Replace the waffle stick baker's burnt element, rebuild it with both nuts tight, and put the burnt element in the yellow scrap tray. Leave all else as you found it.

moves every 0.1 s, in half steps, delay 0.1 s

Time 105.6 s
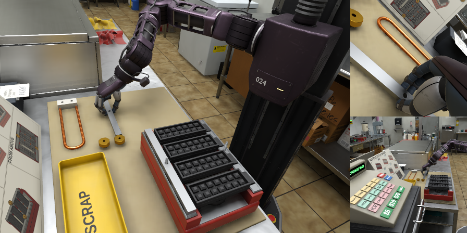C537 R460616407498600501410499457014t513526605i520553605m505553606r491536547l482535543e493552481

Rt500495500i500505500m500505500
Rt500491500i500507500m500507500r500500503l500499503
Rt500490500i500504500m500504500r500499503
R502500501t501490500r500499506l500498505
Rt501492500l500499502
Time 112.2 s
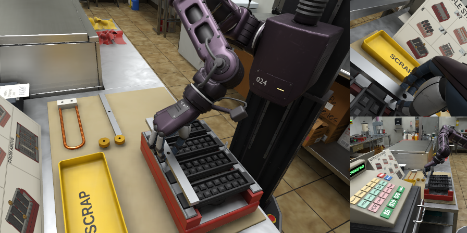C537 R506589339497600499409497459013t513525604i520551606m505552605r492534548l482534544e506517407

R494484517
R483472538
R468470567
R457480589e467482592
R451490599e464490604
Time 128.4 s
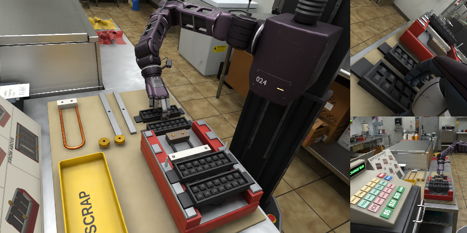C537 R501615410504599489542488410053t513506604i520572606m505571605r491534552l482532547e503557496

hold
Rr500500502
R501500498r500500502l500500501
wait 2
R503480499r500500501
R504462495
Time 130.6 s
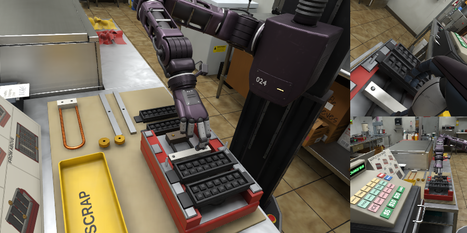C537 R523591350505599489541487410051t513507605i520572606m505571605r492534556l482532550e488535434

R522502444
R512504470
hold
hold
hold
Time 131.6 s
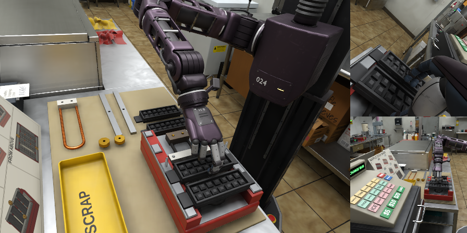C537 R527595340506599487541486410051t513507605i520572606m505571605r492534556l482532550e489538425

R502514501
hold
hold
Rt500503500i500496500m500496501
hold
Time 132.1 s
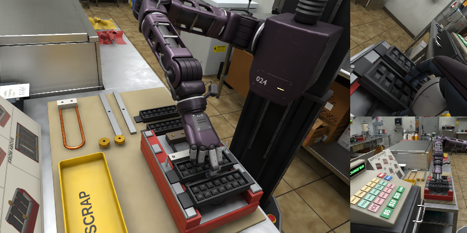C537 R527597341506599486541485410050t513508605i520571606m505569605r492534556l482532550e489538425

Rt500503500i500496500m500495501
Rt500504500i500495500m500501500
Ri500495500
Rt500504500i500495500
Rt500506499i500497499m500495499
Rt502522495i499489498m500487497r500500498l500501499
Rt503536488i498481496m499481494l501500498
Rt504539485i498479495m499480493r500500497
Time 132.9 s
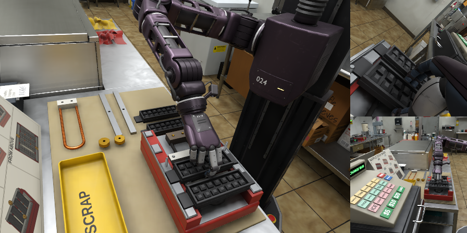C537 R527597341506599487541485410039t513514604i520565605m505565605r492534554l482533549e489538425

R503500499t504540484i498477494m499478492l501500498
R503496499r500500498l501500498
R503490499r500500498
R503480499r500500498l500500498
R503474499
R504480501r500500498l500500498
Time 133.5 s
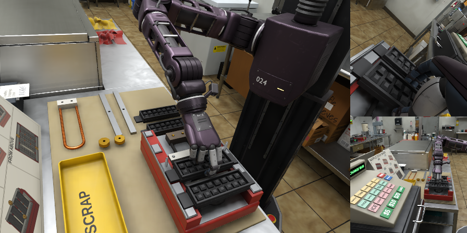C537 R527595340506599487541486410038t513514605i519564605m505565605r492534551l483533546e489537426

R504488501
hold
R503496499r500501498l500501499
hold
R501484503
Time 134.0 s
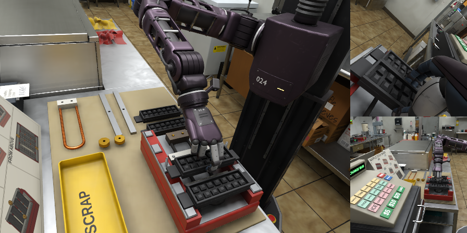C537 R527593341506599487541486410038t513514605i519564605m505564605r492534549l482533544e489536426

R498460510
R490444531
R480446559
R470460583502500501500e488494592
R463480595e490502608
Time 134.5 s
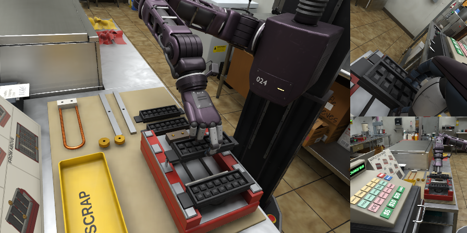C537 R524583349506599487541486410038t513514605i519564605m505564605r492534548l482534544e487534439

R463498601
R462510603
R460520603
R460528603
R461532601
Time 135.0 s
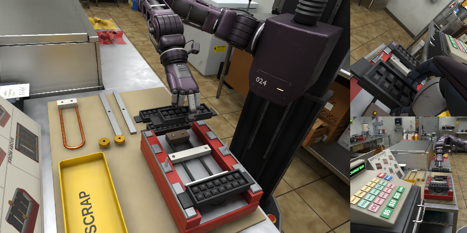C537 R515584371506599487541486410038t513514605i519564605m505564605r492534548l482534544e488539462

R464534600502498501500
R464538600
R463542597
R463544595503500499500
R463548597
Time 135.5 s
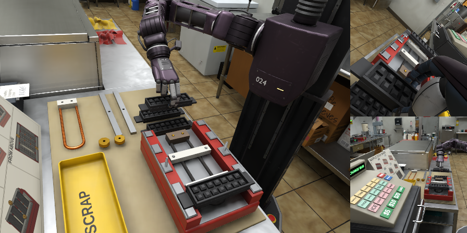C537 R504594399506599487541486410038t513514605i519564605m505564605r492534548l482534544e499553492

R464550593
R465554591
R468556582504498500500e545524543
R474554567
R482548547
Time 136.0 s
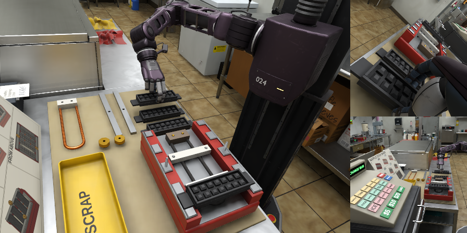C537 R496608422507599488542487410038t513514605i519564605m505564605r492534548l482534544e511560505

R491536522m500480493r500501499l500501499
R498522506t501522495i500489498m500489498
R501512498t499500500i500499500m500499500r500499500l500500501
Rt500498500i500502500m499502500r500499501l500499501
Rt500497500i499504500m499504500
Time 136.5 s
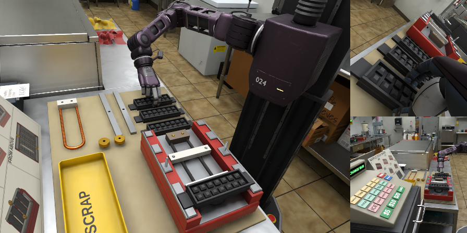C537 R494615426507599489542487410041t512512605i520565605m505565606r492534548l482534543e512560505

Rt501491499i500510500m500509500r500500501l500500501
Rt501492499m500508500r500500503l500500501
Rt500496500i501503500m500503500r500499503l501499504
R501496498t500502500i500498500m500499500r500500505
R501480498i500497500
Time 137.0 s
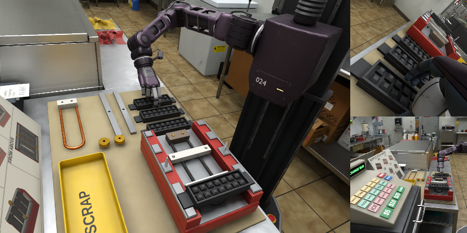C537 R494615426507599489542487410057t513504604i520574606m505573605r492534550l482533545e512560505

R505462493
R513456471r500500502l500500501
R523460445t500501500l500500501
R534464417l500500501
R540468402l500500501
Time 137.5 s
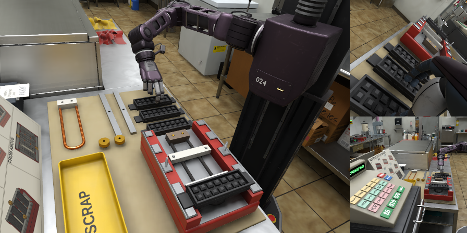C537 R496606419506599490542488410052t513507604i520571606m505572606r492534555l482532549e508558501

R545470395497500501500
R546472393e442468422
R546474391e443462409
R546476391498502499500e446458400
R546480391e455460390
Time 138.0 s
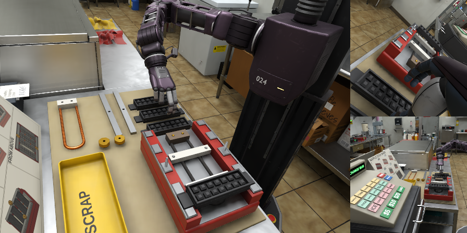C537 R507599393506599489542487410052t513507604i520571606m505572606r492534555l482532550e493550480

R546478391
R546480391
R546480393
R546482391e493466379
R546482391497502501500e504464379
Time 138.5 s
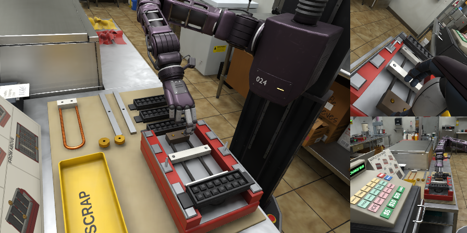C537 R518594366506599489542487410052t513507604i520571606m505572606r492534555l482532550e486540450

R546484393e513472383
R546484391e521478384
R545488389e529484385
R544490393
R536498411
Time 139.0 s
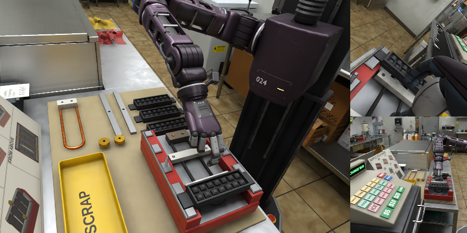C537 R529591338506599488541487410052t513507604i520571606m505572606r492534555l482532550e491535421

R527504435
R514504465
hold
R501500498497500501500
hold
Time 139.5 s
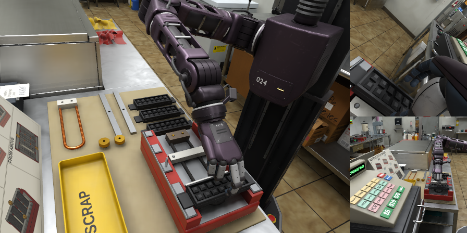C537 R533591327506599488541486410052t513507604i520571606m505572606r492534555l482532550e494536412

hold
R503514499
R503526499
R503530499
R503526499
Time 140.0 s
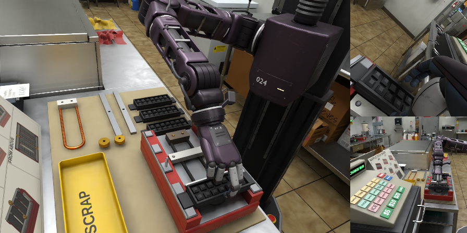C537 R533594327506599487541486410052t513507604i520571606m505572606r492534555l482532550e494538412

R504516501
hold
hold
Rt500506500i500496500m500495500
hold
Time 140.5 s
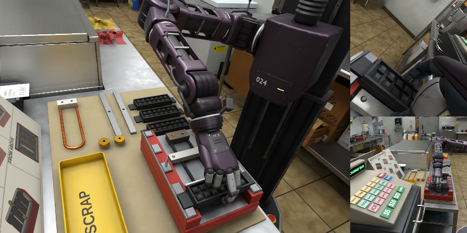C537 R533597327506599487541486410051t513507604i520571606m505572606r492534555l482532550e494539411

Ri500495500m500495500
Rt500504500i500495500m500495500
Rt500504500i500500499m500500499
Rt501514498i500494499m500493498r500500499
Rt502529492i499487497m500486495r500500498l500501498
Rt504540485i498479496m500479493l501500498
R503498499r500500497
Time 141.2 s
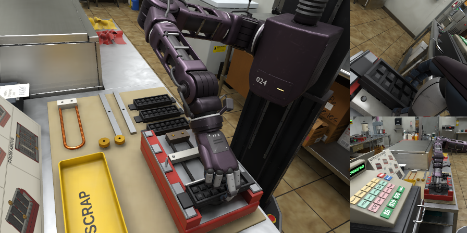C537 R533597327506599487541486410039t513515604i520566605m505566605r492534554l482533549e494539411

R503494499t504539484i498478495m499478493l501500498
R503488499t504540484r500500498
R503480499m499479493r500500498l500500498e504482500
R502474501e503482503
R504480501t504541483r499500498l500500498
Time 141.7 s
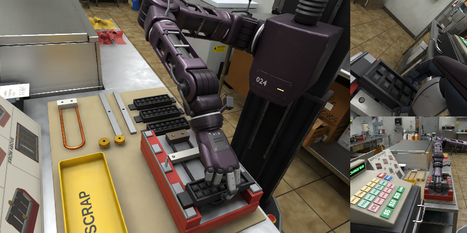C537 R533596327506599487541486410038t513514605i520565605m505565605r492534551l483533546e494538412

R504488501
Rm499480493r500501498
hold
hold
hold
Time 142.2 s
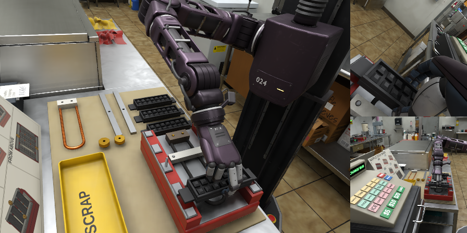C537 R533593327506599487541486410038t513514605i520565605m505565605r492534549l482533544e494537412

Rr499501499l500501499
hold
R504498501
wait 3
R496478516
R489460534
R477456566
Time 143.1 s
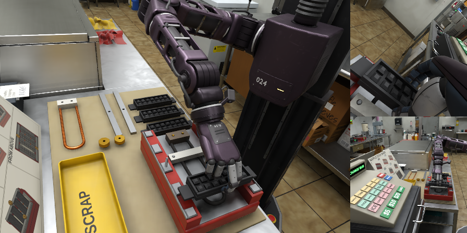C537 R532591329506599487541486410038t513514605i520565605m505565605r491535548l482534543e494536413

R465468590
R458482604502500501500e469498608
R457492606e476504613
R458500608e482514618
R458504608e490526620
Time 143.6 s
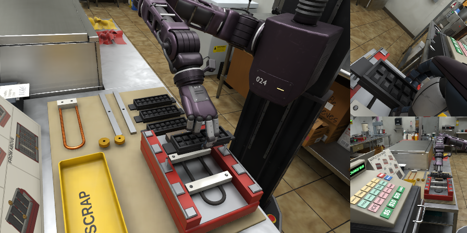C537 R522586355505599487541486410038t513514605i519565605m505565605r491535548l482534543e487535442

R458508608e499532620
R456512607e508538619
R457514606504498500500e517538618
R456516607
R459518606
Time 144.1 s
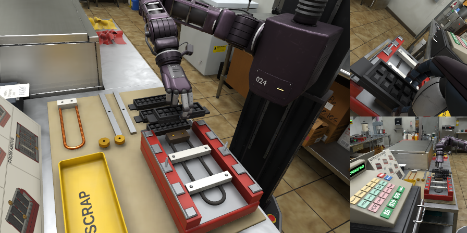C537 R511589382506599488541487410038t513514605i519565605m505565605r491535548l482534543e490544472

R459520606
R460522604
R457524606
R456528603
R456530603
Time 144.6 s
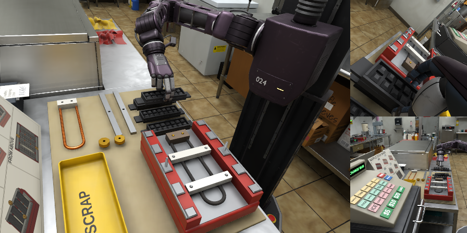C537 R501594406506599488542487410038t513514605i519565605m505565605r491535548l482534543e500553493

R458532604504500500500
R458536604e558534550
R458540602
R460546594502498501500
R467552579
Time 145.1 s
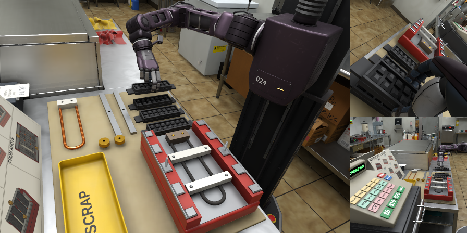C537 R491603431506599489541487410038t513514605i519565605m505565605r491535548l482534543e515562507

R474556563e518496514
R486546537
R494534515t502532489i499485497m500485496r500501499l500501500
R500518500t500512498i500495499m500495499
R501508498t500499500i500501500m500501500r500499500l500499500
